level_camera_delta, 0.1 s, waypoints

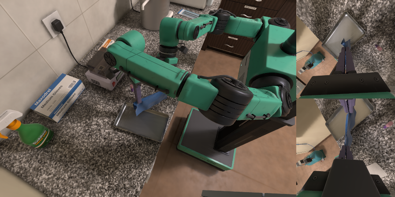R 65 512 359, -6 89 -45, -45 37 81, 2. L -37 509 302, 5 97 -23, -48 23 85, 2. Camera 1485, 0 86 52, 100 0 0

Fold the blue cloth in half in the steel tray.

R491500462480531493498 L483502492489532496498
